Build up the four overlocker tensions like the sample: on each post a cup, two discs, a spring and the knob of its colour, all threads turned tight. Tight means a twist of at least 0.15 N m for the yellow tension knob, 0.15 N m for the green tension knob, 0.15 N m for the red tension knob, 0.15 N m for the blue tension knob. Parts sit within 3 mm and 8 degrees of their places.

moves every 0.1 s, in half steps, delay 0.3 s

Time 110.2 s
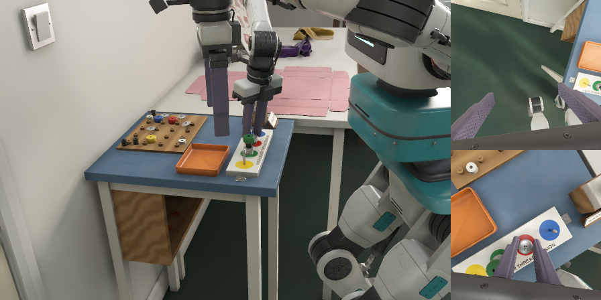C526 R515631534488598516580500560037e526538593 L496578440500600500488500599128e550523389

R500494500
R500484500
R500470500
R500458500e510474504
R486458510500498500487e516474512
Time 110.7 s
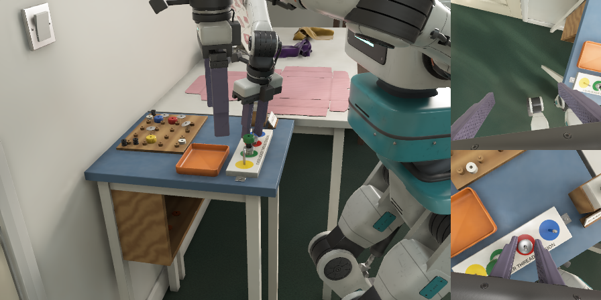C526 R515631534488598516580500560033e526538593 L496578440500600500488500599128e550523389

R460466531502492502500
R439480551502488502500
R427492563502486502500
R421500567504484502500
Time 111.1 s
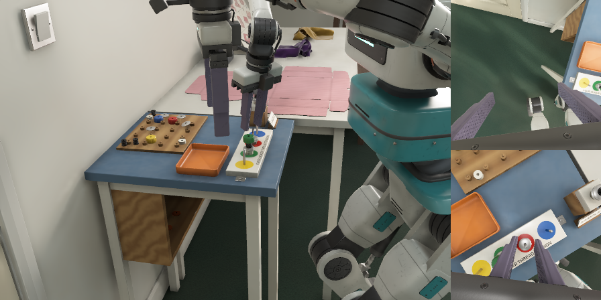C526 R514623535488598516580500561033e528533595 L496578440500600500488500599128e550523389

R417504567504484504500
R417506567504484504500
R419506567504482504500e516510520
R419506565502482504500e512506514
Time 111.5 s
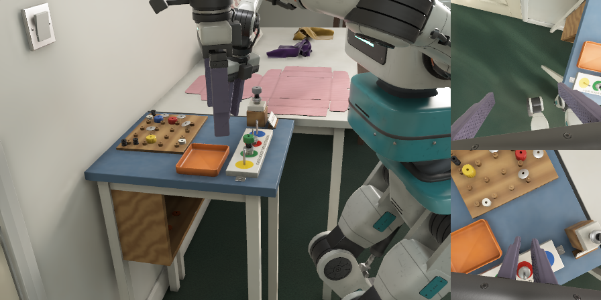C526 R499620548485598516573500569020e535535604 L496578440500600500488500599128e550523389

R419506567502484506500
R419506567504484506500
R419506567504484504500
R419504565502482504500
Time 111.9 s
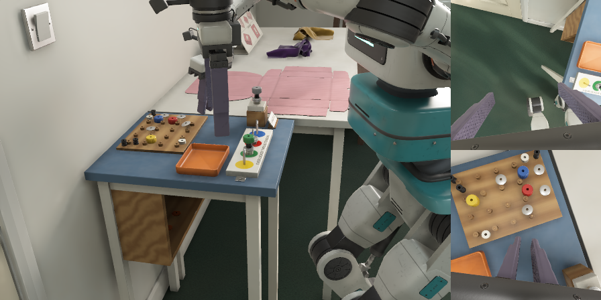C526 R480622562481597516563500577020e538538609 L496578440500600500488500599128e550523389

R419504565502482506500
R419506565504484506500
R419508563504484506500
R423514559502482506500
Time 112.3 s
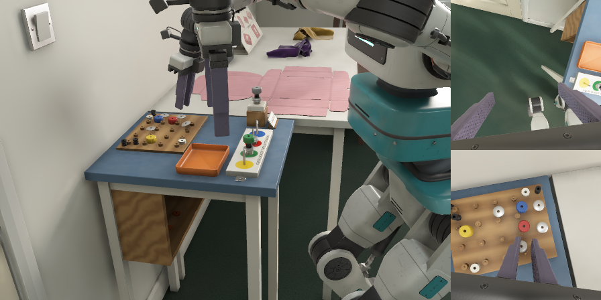C526 R462623578477596515553500585020e538541609 L496578440500600500488500599128e550523389

R435520551502482506500
R453526537502484506500
R470528518502488504500
R484522508502492504500
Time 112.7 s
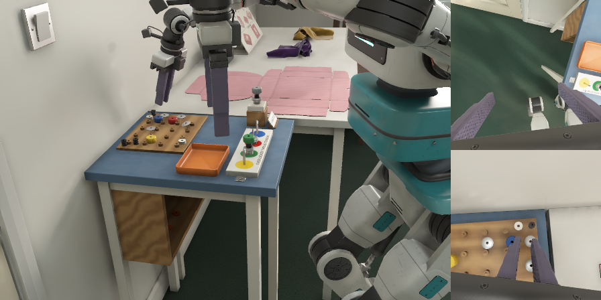C526 R443626594471595513540500591020e532546605 L496578440500600500488500599128e550523389

R494510502500496502500
hold
hold
hold
